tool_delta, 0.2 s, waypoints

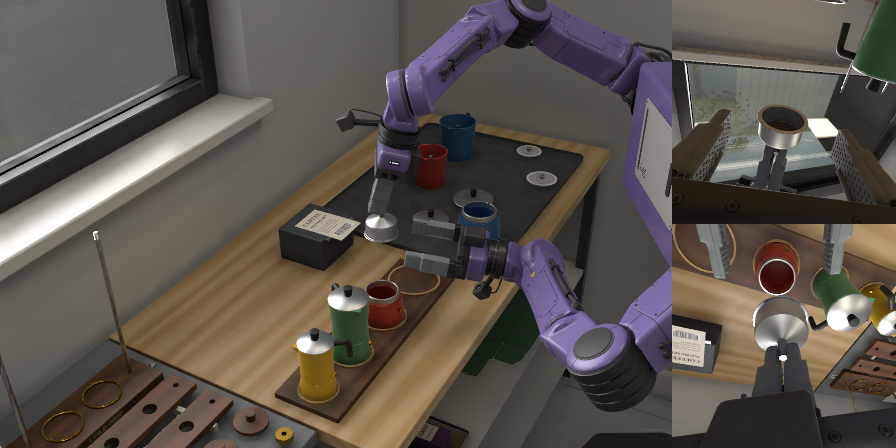R 39 687 1174, -26 97 1, -4 0 -100, 7. L 103 760 1162, -97 -14 20, -21 0 -98, 94. Camera 940, -2 52 85, 100 5 0

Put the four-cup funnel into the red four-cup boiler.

R500501500500500500493 L500501501
